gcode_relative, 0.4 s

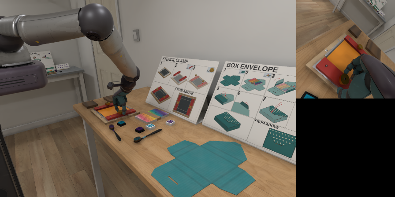R 460 35 37, 1 -1 -100, -14 99 -1, 23, tips 15 20 124, 15 73 125, 7 43 74, -10 40 66, -21 39 60. Base. Camera 68 -863 419, 50 80 -32, 83 -55 -8

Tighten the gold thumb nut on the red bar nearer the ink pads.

G91 G1 X0.2 Y-0.1 Z-0.3 A0.0 B0.1 C17.5 S23.7
